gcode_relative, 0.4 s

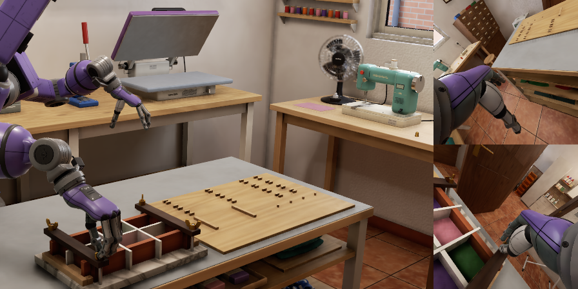R 527 -624 95, 9 -9 -99, 90 -43 12, 8, tips 15 36 124, 21 58 126, 4 59 125, -13 57 122. L 455 302 121, 0 0 -100, -100 0 0, 96, tips 15 12 123, 21 -106 124, 4 -106 125, -13 -107 122. Base. Camera 729 -1794 654, 1 96 -27, 100 0 4

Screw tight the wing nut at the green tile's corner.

T1 G91 G1 X4.0 Y-3.0 Z0.8 A2.1 B-1.4 C-19.8 S0.0
T1 M100 (thumb) 1.1 6.1 -2.2
T1 M100 (index) 0.0 -3.5 -2.1
T1 M100 (middle) 0.9 -2.0 -1.3
T1 M100 (ring) -0.2 -1.1 -0.5
